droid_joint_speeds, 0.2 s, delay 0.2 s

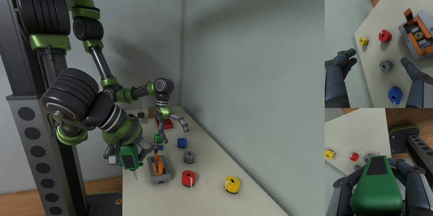R joints 62 1 130 51 -110 158, 324 -436 256, 8 37 -93, -100 9 -5, 35, tips 0 -27 145, 12 26 146, -12 26 146. L joints -37 17 93 16 -109 4, 506 -169 169, 39 -56 -73, -70 33 -64, 102, tips 0 60 146, 12 -59 147, -12 -59 147. Torso joints 699. Base. Camera 365 -823 538, 12 93 -34, 99 -12 0

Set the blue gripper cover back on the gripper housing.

[0.00, 0.00, 0.00, 0.00, 0.00, 0.00, 0.83, 0.000, 0.000, 0.000, 0.000, 0.000, 0.000, 0.000, 0.000, 0.000, 0.27, -0.27, 0.26, -0.33, 0.39, -1.52, 0.19, 0.000, 0.000, 0.000, 0.000, 0.000, 0.000, 0.000, 0.000, 0.000, 0.000, 0.000, 0.000, 0.00]
